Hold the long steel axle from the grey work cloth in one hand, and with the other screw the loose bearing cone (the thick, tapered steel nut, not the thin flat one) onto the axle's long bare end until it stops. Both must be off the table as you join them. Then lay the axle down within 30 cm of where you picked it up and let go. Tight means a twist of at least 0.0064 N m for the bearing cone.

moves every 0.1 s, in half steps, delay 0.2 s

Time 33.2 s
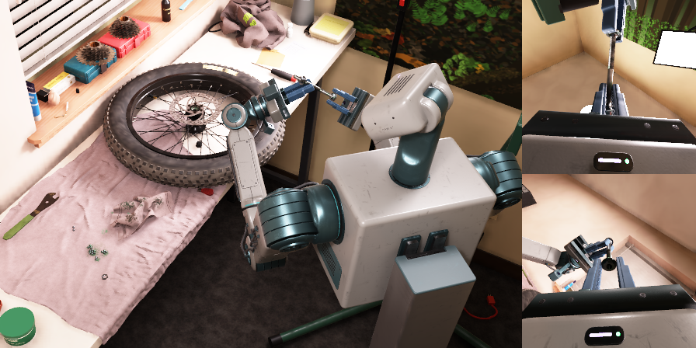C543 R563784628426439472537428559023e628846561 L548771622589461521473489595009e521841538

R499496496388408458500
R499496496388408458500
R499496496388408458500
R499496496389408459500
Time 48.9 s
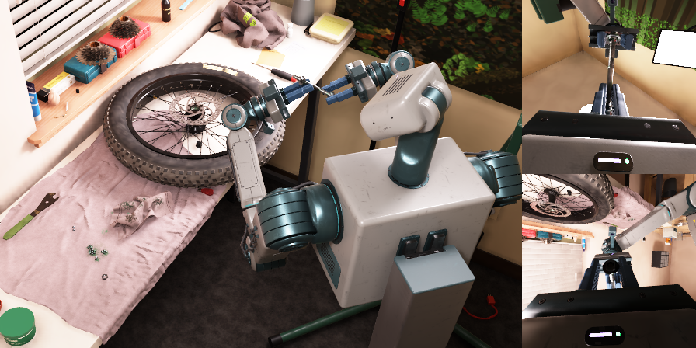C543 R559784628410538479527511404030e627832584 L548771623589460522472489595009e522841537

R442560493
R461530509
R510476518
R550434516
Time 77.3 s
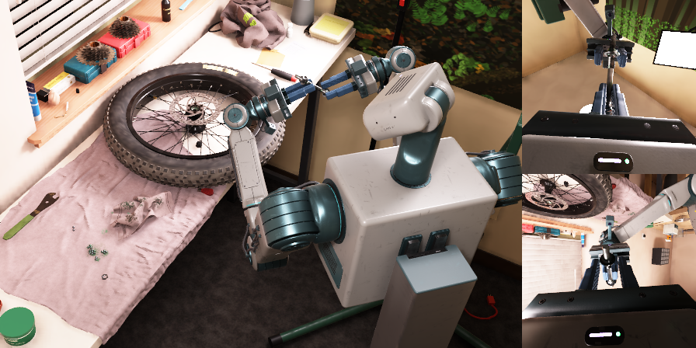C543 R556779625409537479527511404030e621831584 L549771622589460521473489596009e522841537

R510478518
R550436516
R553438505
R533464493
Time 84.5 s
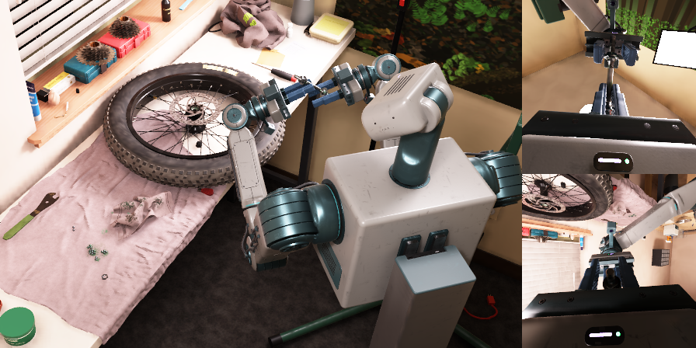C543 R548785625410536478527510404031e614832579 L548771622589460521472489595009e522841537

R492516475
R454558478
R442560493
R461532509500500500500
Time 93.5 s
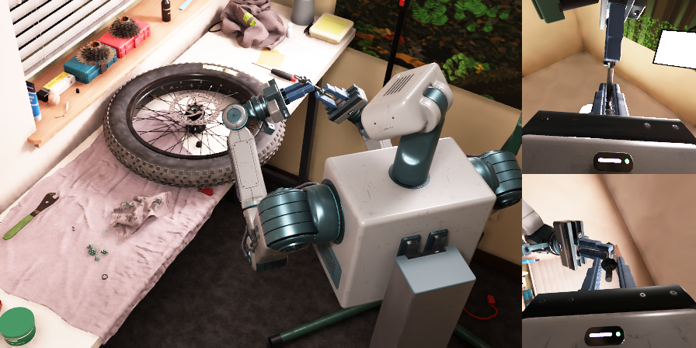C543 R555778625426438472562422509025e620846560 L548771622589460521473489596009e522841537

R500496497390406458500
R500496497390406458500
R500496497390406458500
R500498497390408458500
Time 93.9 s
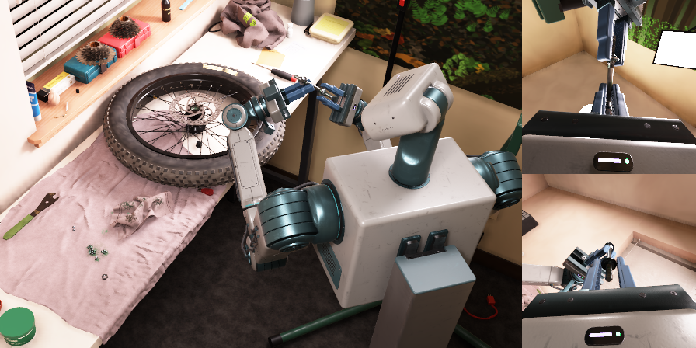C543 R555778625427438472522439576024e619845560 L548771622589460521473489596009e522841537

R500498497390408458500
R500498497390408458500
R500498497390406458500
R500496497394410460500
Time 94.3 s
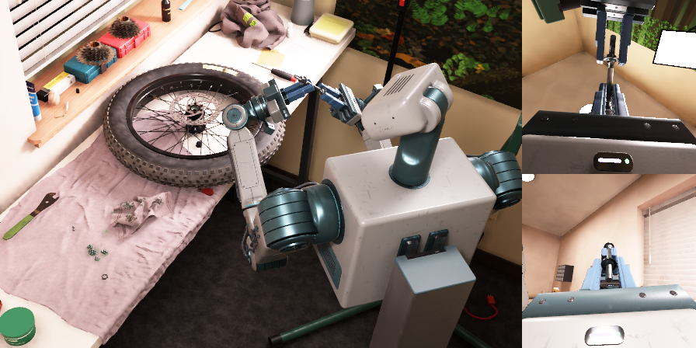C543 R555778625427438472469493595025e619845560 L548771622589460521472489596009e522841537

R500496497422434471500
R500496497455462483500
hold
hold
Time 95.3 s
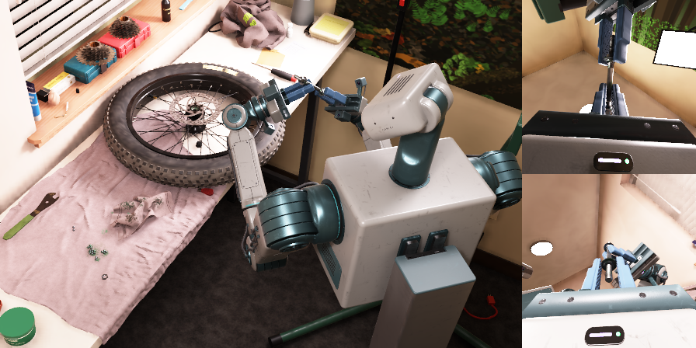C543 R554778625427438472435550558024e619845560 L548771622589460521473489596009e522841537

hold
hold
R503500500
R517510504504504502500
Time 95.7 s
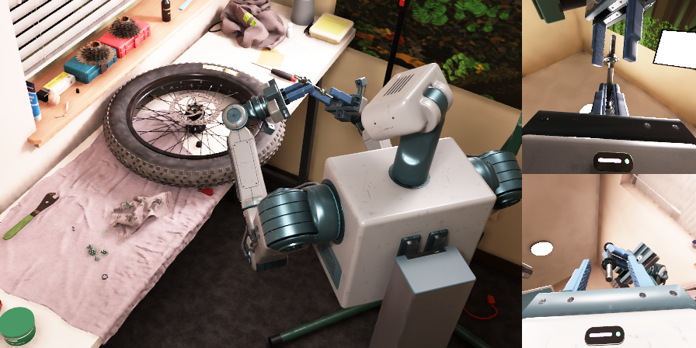C543 R555778625427438472435550558060e619845559 L548771622589460521473489596009e522841538

R532524510511508504500 L497496497501500502500
R554542518515514506500 L477498498502494509500
R567552522519518508500 L452502501504488520500
R566552521519516508500 L429522514509476536500
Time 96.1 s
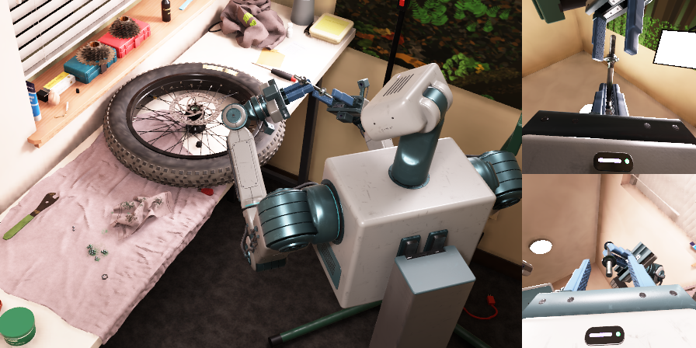C543 R557780626427438472436547561060e621846560 L547771622589460521473489596009e521841538

R554542518518514506500 L415544529514468551500
R533526509 L405562542518462563500
L399568547519462570500
L394566548520464574500
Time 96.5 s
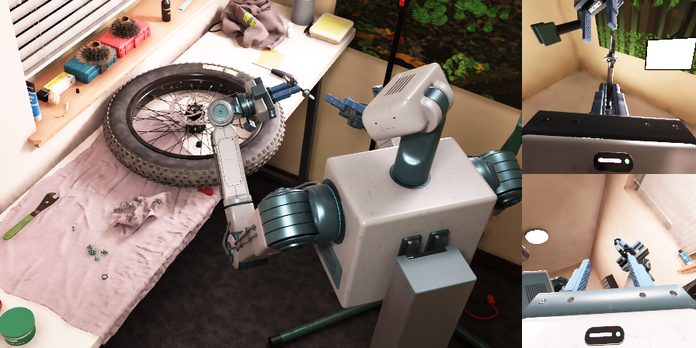C543 R567788630427438472440539570060e631847561 L537775625592477531464478591009e509840537

R503500497501500502500 L389562548520466574500
R503498497 L379556545520468577500
L369554543518468578500
L357550535515470578500
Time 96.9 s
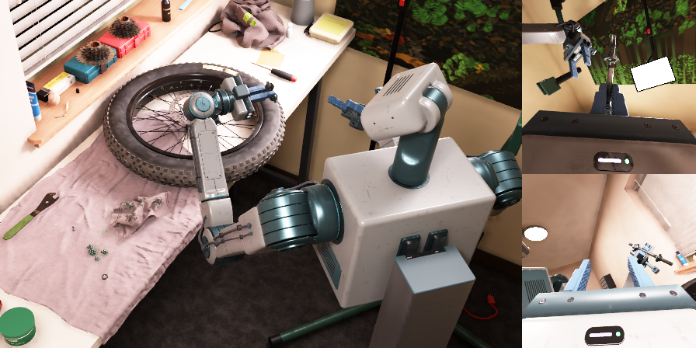C543 R568790630427438472441537572060e633847561 L520786633587509548461454580009e494836537

L350548528512472581500
L340542520509476580500
L336540511504478580500
L332538501500480578500
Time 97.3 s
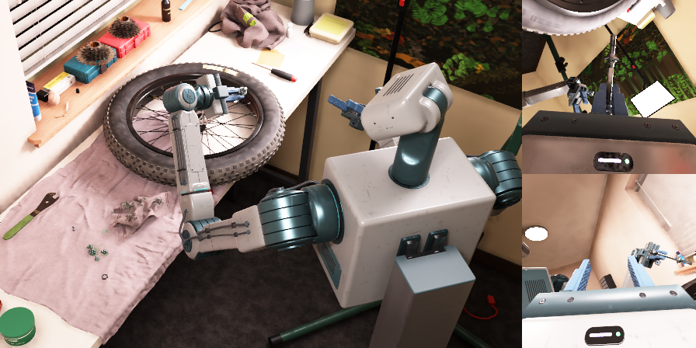C543 R568789630427438472441537572060e633847561 L498794639568538562474433570009e482830536

L331538489497480575500
L330538479492482572500
L332538470488484570500
L335540460482486566500
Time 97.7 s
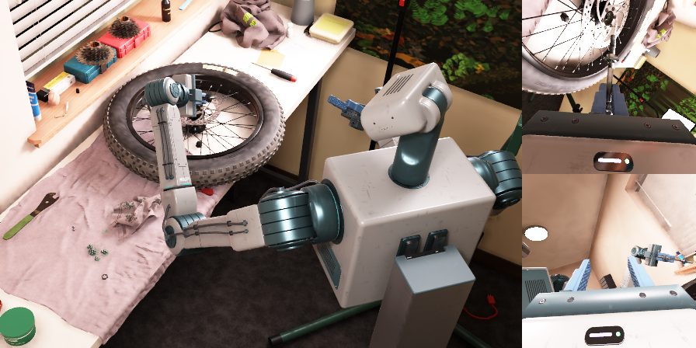C543 R568789630427438472441537572060e633847561 L472801640540561568496427568009e471825535

L340542450480486563500
L347548440474488560500
L352552430472488557500
L357558421468490552500
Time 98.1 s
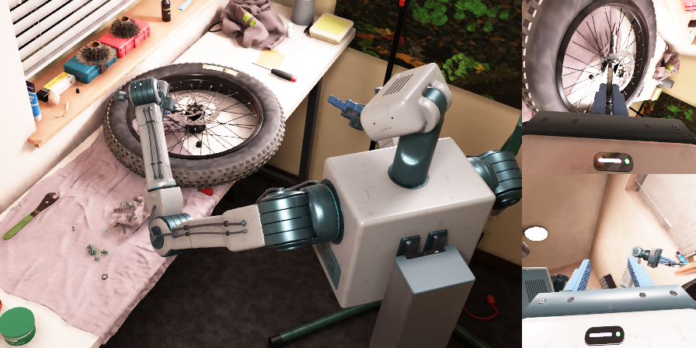C543 R568789630427438472441537572060e633847561 L445808634510576564516435575009e464821530

L365564414465490549500
L372572408462492545500
L384580404459492542500
L395586400458494537500
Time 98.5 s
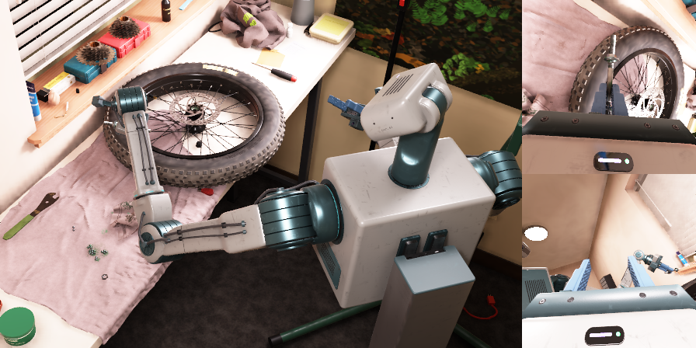C543 R568789630427438472441537572060e633847561 L423818622484585550527455585009e458820524

L405594397458494534500
L419602398459496529500
L434610404462498523500
L453604424471498516500
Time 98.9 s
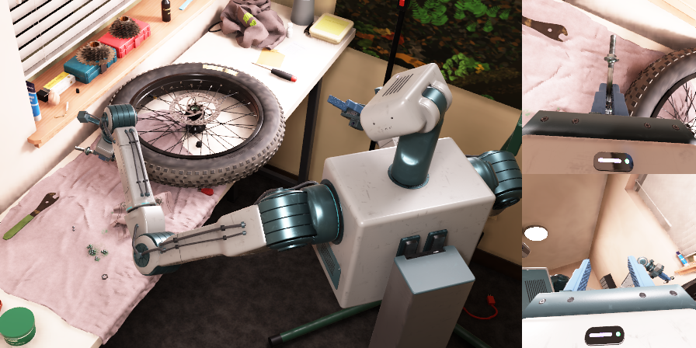C543 R568789630427438472441537572060e633847561 L405832607465589530530481593009e455821516

L471592446480500511500
L487572469
L499556486495500504500
L502540493
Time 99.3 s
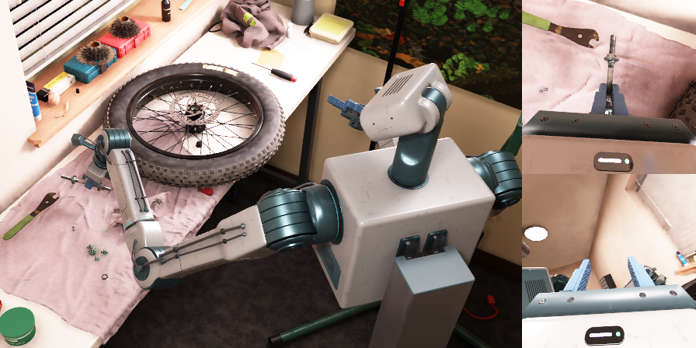C543 R568789630427438472441537572060e633847561 L397848596457589516531498595009e456825508

L503528497
L503516497
hold
hold
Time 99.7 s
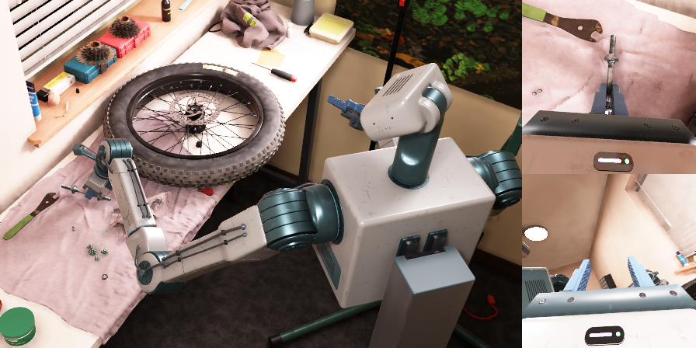C543 R568789630427438472441537572060e633847562 L397855595456589514531500595009e458827507

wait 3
R504498499 L503496500
R507498499
hold
hold
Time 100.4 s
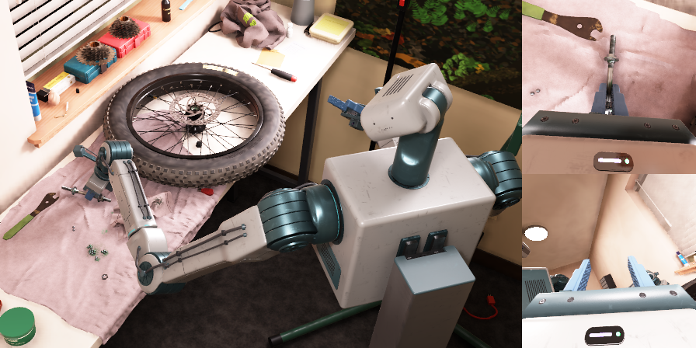C543 R568789630427438472441537572060e633847561 L397856595456589514531500595009e459828506

L504496499
hold
hold
L503496497500500500526
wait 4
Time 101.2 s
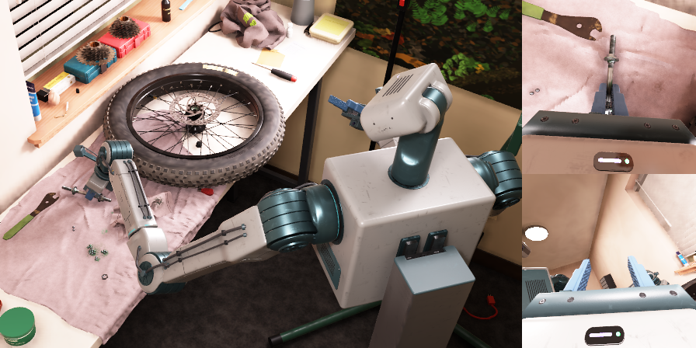C543 R568789630427438472441537572060e634847562 L397856595456589514531500595009e459828507

L502496499
hold
hold
L504488499
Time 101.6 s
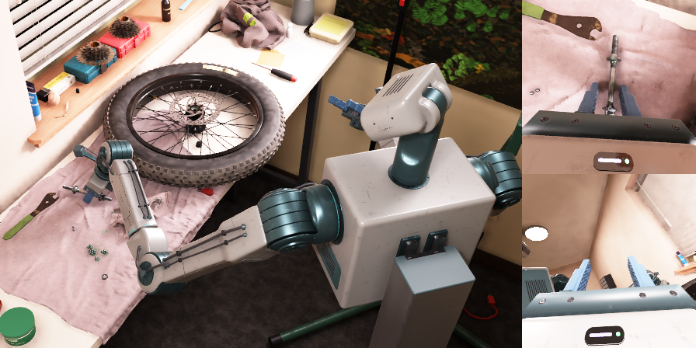C543 R569789630427438472441537572060e634847562 L397856595456589514531500595035e459828507

L507470496
L510448497
L515428496
L516414494
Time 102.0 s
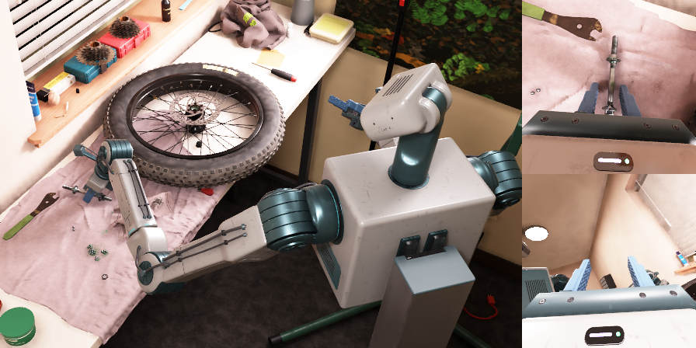C543 R568790630427438472441537572060e634847562 L397855595456589514531500595035e458828507

L518406493
L518410493
L516424494
L512446495
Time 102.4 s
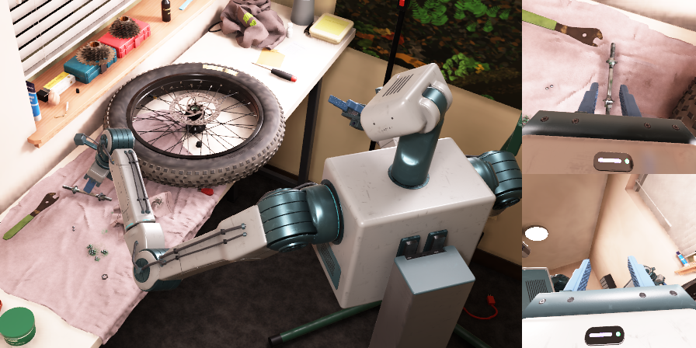C543 R569789630427438472441537572060e634847562 L399843594456589515531500595035e456825507

L507466496
hold
hold
hold
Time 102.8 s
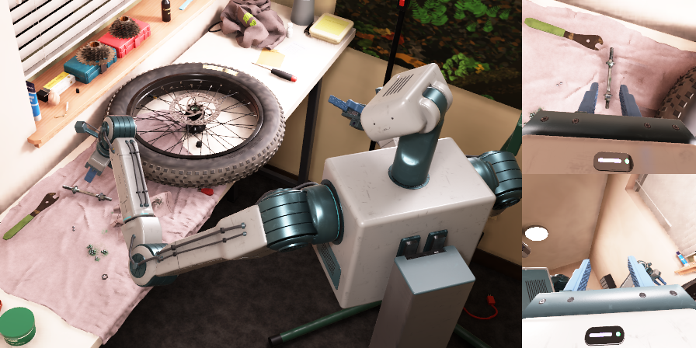C543 R569789630427438472441537572060e634847562 L401834594456589515531500595035e454823508

hold
hold
hold
hold
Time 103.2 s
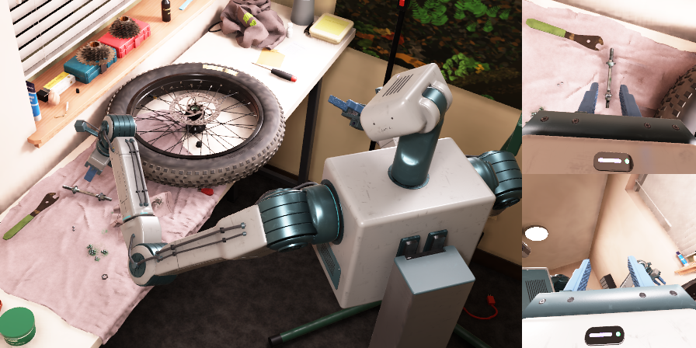C543 R568789630427438472441537572060e634847562 L401833594456589514531500595035e454822508

hold
hold
hold
hold
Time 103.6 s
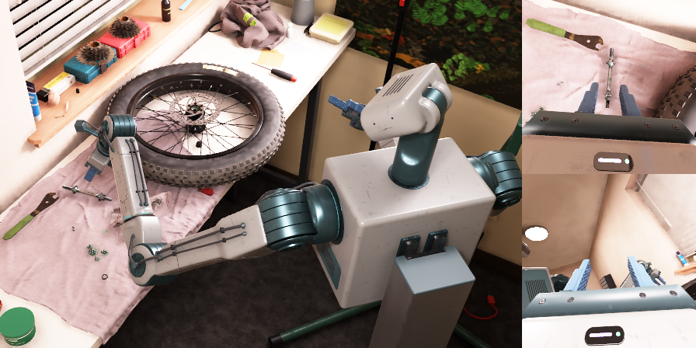C543 R569789630427438472441537572060e634847562 L401833594456589514531500595035e454822508

hold
hold
hold
hold
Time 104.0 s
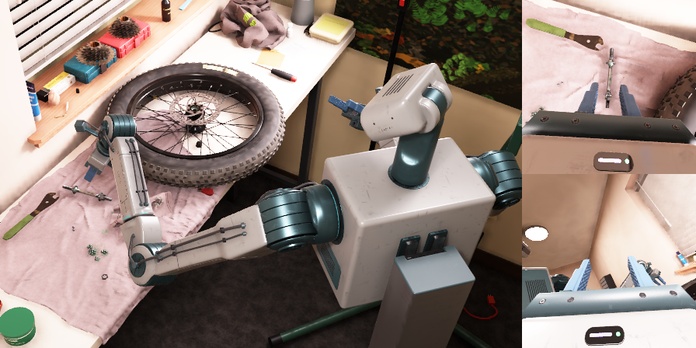C543 R569789630427438472441537572060e634847562 L401833594456589514531500595035e454822508

hold
hold
hold
hold
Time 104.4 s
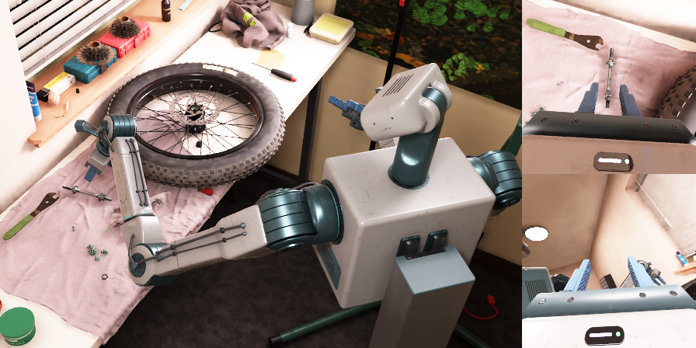C543 R569789630427438472441537572060e634847562 L401833594456589514531500595035e454822508

done
